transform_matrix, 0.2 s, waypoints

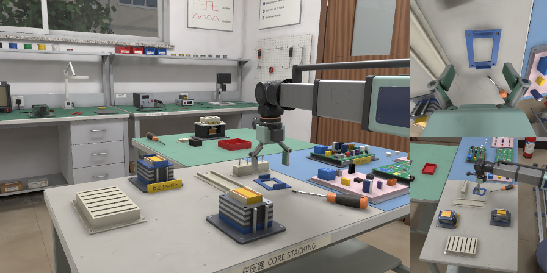R 755 -186 60, 0 -7 -100, -20 -98 7, 96. Base. Camera 25 510 343, 83 -52 -19, -53 -85 2
matrix: 0.980 -0.199 0.000 0.755 -0.198 -0.978 -0.072 -0.186 0.014 0.070 -0.997 0.060; gripper: 0.096
base: 0.000 0.000 0.000

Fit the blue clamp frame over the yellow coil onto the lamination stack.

matrix: 0.978 -0.209 0.002 0.763 -0.209 -0.978 0.001 -0.205 0.001 -0.002 -1.000 0.042
